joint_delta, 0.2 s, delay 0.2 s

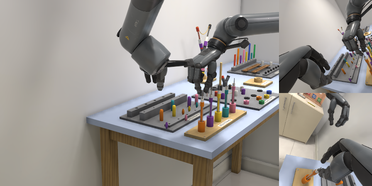R joints -3 35 -37 113 41 -49 -21, 421 -88 152, 1 9 -100, 54 84 8, 5, tips 17 31 124, 25 61 125, 6 44 75, -13 40 66. L joints 49 63 -85 93 -160 -19 -129, 487 87 207, 17 -48 -86, -50 71 -50, 14, tips 17 -32 124, 25 -62 124, 6 -62 125, -14 -63 121. Torso joints 889. Camera -12 1062 491, 48 -83 -28, -87 -50 -1

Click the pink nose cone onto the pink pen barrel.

R497509522558498450526501t500500500i500500500m500500499r500500500 L500500500499500500500499t500500499i500500501m500500500r500500500
